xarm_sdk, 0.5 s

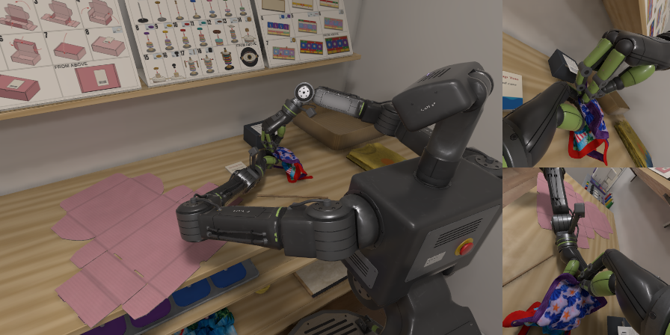R 559 72 882, 1 1 -100, 11 99 1, 0, tips 15 41 125, 24 48 125, 6 51 127, -10 43 56, -22 42 51. L 554 25 837, -4 -99 -13, -100 4 -1, 0, tips 15 -41 124, 24 -51 125, 6 -50 124, -10 -43 56, -22 -42 51. Base. Camera -291 546 1466, 75 -34 -57, -40 -91 2
right.set_servo_cartesian([559.0, 71.9, 881.7, 179.4, 0.2, 173.5])
right.set_gripper_position(0)
right.move_thumb(14.6, 40.8, 124.8)
right.move_index(24.1, 48.1, 125.0)
right.move_middle(6.2, 50.9, 126.5)
right.move_ring(-9.9, 43.2, 55.7)
right.move_little(-21.8, 42.0, 50.7)
left.set_servo_cartesian([553.7, 25.0, 837.4, -176.8, -82.7, -95.5])
left.set_gripper_position(0)
left.move_thumb(15.4, -40.9, 123.6)
left.move_index(23.8, -51.0, 125.3)
left.move_middle(5.7, -49.8, 124.3)
left.move_ring(-10.1, -42.7, 55.8)
left.move_little(-21.9, -41.9, 51.2)
base.move(0.0, 0.0, 0.0)

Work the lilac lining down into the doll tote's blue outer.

right.set_servo_cartesian([559.9, 83.7, 878.8, 179.3, 0.3, 173.5])
right.move_thumb(21.8, 85.1, 97.4)
right.move_index(16.2, 26.8, 114.0)
right.move_middle(3.3, 28.0, 111.4)
right.move_ring(-10.1, 43.5, 55.6)
right.move_little(-21.4, 41.8, 50.9)
left.set_servo_cartesian([554.4, 36.6, 833.3, -176.2, -82.2, -96.2])
left.set_gripper_position(3)
left.move_thumb(21.2, -80.8, 99.0)
left.move_index(17.5, -29.5, 113.6)
left.move_middle(4.4, -32.1, 112.5)
left.move_ring(-10.6, -42.2, 56.2)
left.move_little(-21.3, -41.0, 51.9)
